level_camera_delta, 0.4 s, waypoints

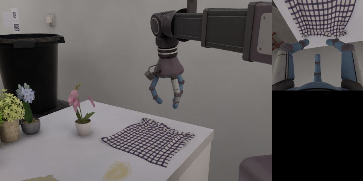R 113 274 831, 11 99 11, -26 -8 96, 55, tips 0 -35 147, 31 18 146, -30 18 147. Camera 1367, 0 28 96, 100 0 0

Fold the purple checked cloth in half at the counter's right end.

R500548500499500500500t500500500i499500501m500500500
